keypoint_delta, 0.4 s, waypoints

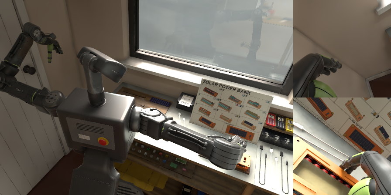R 468 956 741, 2 100 1, 44 -2 90, 76, tips 15 2 125, 23 94 127, 6 92 125, -10 43 56, -22 41 51. L -528 611 1157, 0 100 0, -24 0 -97, 96, tips 15 12 123, 21 -106 124, 4 -106 125, -13 -107 122, -28 -104 102. Base. Camera 1006, 2 62 79, 100 -3 0

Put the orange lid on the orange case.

R500500502506499513493500486t498511500i500499500m500491499r500499500l500500500 L500500500
